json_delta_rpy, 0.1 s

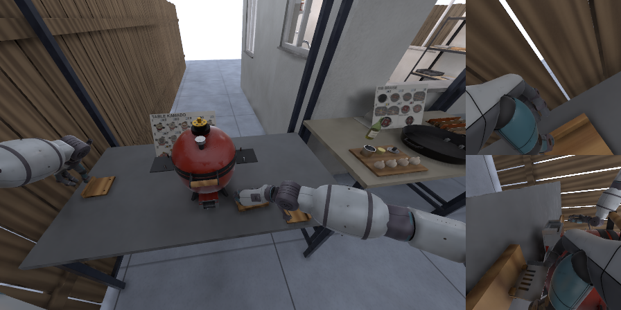R 645 52 85, 70 32 -64, -42 91 0, 46, tips 21 11 153, 22 101 154, 8 56 79. L 539 907 90, 0 1 -100, 38 -93 -1, 34, tips 22 -31 153, 34 -85 154, 9 -85 154. Base. Head 12 41. Camera 190 17 728, 74 15 -66, 20 -98 0

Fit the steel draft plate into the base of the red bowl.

{"right": {"position": {"x": 0.2, "y": -0.4, "z": 4.0}, "grip": 0.27}}
